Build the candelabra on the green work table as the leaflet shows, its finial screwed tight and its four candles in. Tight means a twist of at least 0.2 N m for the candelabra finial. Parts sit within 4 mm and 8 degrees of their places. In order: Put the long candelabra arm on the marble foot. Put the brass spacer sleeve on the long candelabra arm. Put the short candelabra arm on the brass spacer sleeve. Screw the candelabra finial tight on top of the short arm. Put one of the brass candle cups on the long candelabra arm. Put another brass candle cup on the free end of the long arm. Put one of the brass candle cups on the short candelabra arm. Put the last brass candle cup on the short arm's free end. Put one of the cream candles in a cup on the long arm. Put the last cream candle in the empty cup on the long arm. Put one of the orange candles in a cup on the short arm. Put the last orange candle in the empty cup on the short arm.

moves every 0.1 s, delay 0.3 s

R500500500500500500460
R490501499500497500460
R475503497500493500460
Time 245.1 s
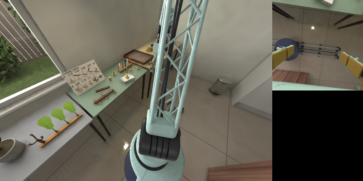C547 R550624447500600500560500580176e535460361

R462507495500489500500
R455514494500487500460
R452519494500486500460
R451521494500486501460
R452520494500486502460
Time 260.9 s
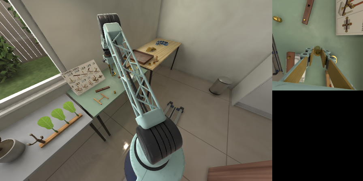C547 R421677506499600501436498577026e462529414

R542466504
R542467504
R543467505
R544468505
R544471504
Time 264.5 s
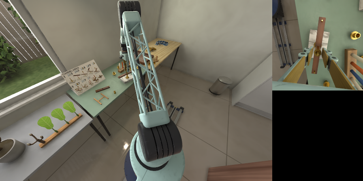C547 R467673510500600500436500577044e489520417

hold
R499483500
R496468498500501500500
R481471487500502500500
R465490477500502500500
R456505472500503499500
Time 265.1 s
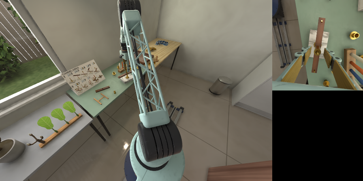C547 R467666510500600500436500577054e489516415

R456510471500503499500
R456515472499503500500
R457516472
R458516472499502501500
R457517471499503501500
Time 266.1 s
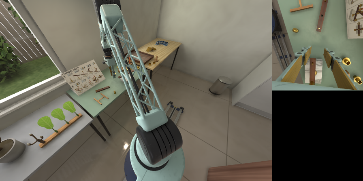C547 R421677480501600500445500583054e460513402

R459519473500503501500
R459522473500503501500
R461526475499502501500
R471526481500502501500
R482522488
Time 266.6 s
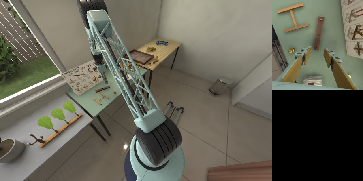C547 R398688465501600500449500586054e443518397

R492516495
R498509499
R500503500
hold
hold
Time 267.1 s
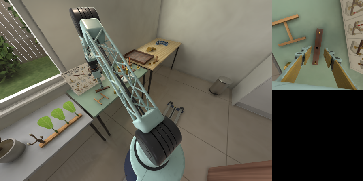C547 R389698459501600500451500587054e435525395

hold
R501513499
R501526499
R501527499
R500517500
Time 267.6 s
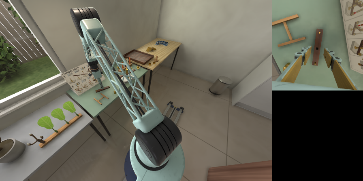C547 R389700459500600500451500587054e435527397

R500508500
hold
hold
hold
R500500500500500500460
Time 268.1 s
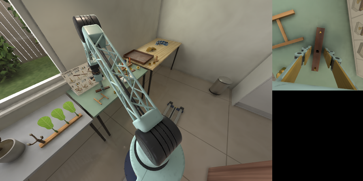C547 R389709459500600500451500587054e433533399

R500500500500500500460
R500500500500500500460
R500500500500500500460
R500500500500500500470
hold
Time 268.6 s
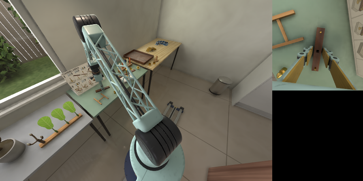C547 R389709459500600500451500587030e433533399

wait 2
R502484501500502500500
R506468504500506500500
R516460510499511500500
R525466517499516500500
R532471521498518500500
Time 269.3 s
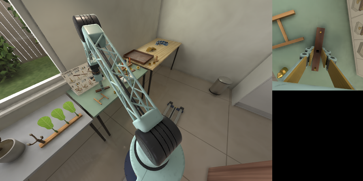C547 R390704459500600501453499588029e436527397

R534472523499518500500
R535475524500518499500
R536475524500519498500
R536476524500519499500
R536477524500518499500
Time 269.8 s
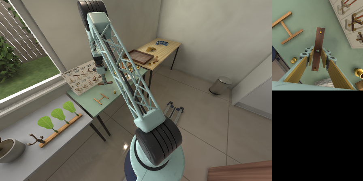C547 R405687469499600500482500598029e450516399

R536476524500518499500
R536477524500518499500
R536478524500518499500
R536477524500518499500
R536477524500518499500
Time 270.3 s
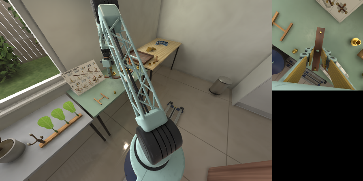C547 R425673482499600500518500598029e465510403

R536478524500518499500
R537478525500518499500
R537479525500518499500
R537481525500518499500
R537484525501518499500
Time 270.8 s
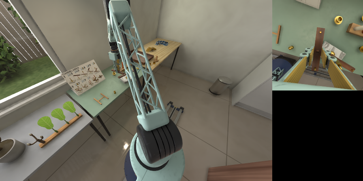C547 R445661496499600499551501586029e479507406

R534492522501514499500
R528499518500509499500
R516504512501505499500
R505505504
R500504500
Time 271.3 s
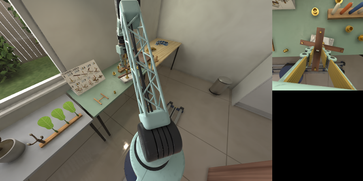C547 R464653509499600499575501566029e490510411

R499504500
hold
hold
hold
R500504499
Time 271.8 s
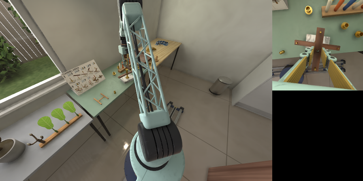C547 R467655511500600500577500564029e490511412

R500509499
R500512500
R500512500
R500512500
R500512500
R500511500
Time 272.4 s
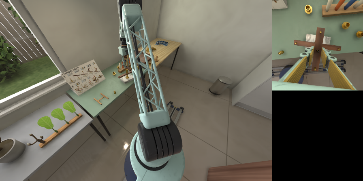C547 R467659511500600500577500564029e490513413

R500509500
R500505500
hold
hold
R500502500500500500526
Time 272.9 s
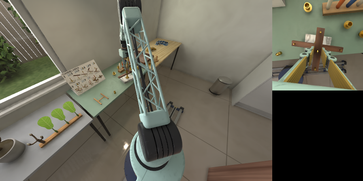C547 R467665511500600500577500564029e490515415

hold
hold
R500501500
hold
hold
hold
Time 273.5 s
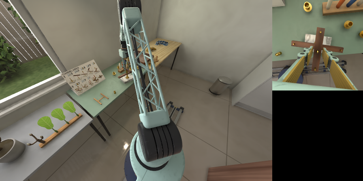C547 R467665511500600500577500564054e490516415

hold
R499484499500497500494
R498469496500494500500
R492464484500489500500
R485476472499484500500
R480492463499482499500
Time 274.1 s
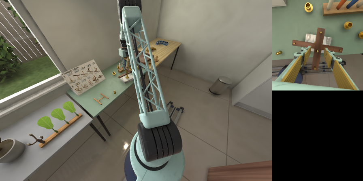C547 R467661510500600500575500567055e490514414

R480505460499482499500
R479516460499482500500
R480519461499482500500
R480521461498482500500
R481522462498482500500
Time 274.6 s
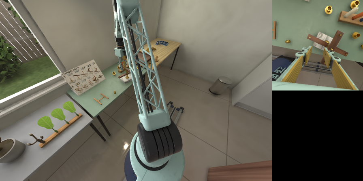C547 R457656491500600501548499588050e484499401

R481523463499482500500
R481523463499482500500
R481523463498482501500
R481524463499483501500
R481525464499482501500
